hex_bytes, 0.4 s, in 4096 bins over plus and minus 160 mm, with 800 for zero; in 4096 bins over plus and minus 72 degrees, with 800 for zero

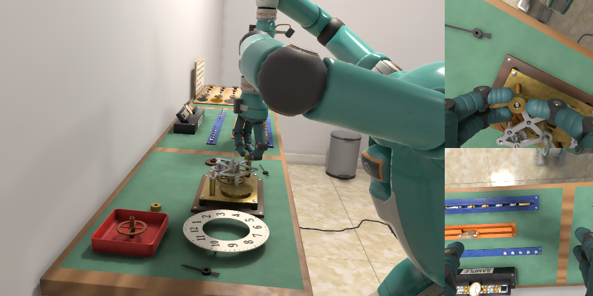R 124 143 1235, 0 100 0, -8 0 -100, 126, tips 0 -75 146, 12 74 147, -12 74 147. L 74 287 863, 1 100 1, 32 1 -95, 13, tips 0 16 129, 12 -14 131, -12 -15 131. Base. Camera 355, 1 30 96, 100 -5 0

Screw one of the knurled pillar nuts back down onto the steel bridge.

8008008008008008000008008008008008008008008008008087FB80880280531DD7C8008267FF8007DF7FE8007E1801800800800
